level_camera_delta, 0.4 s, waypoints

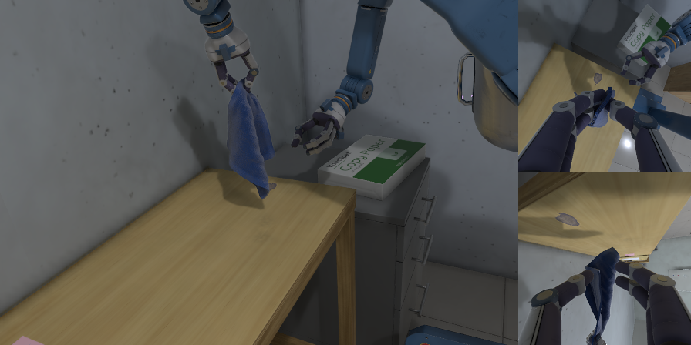R 71 409 1015, -71 41 -57, 63 1 -78, 30, tips 0 -24 145, 12 23 146, -12 23 146. L -59 228 951, 20 91 37, 98 -16 -13, 0, tips 0 5 146, 12 -6 147, -12 -5 147. Camera 664, -4 42 90, 99 11 0

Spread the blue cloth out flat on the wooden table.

R500500500500500500501t500500500i500501500m500500500 L500500500500500500500t500474484i500520490m500520490
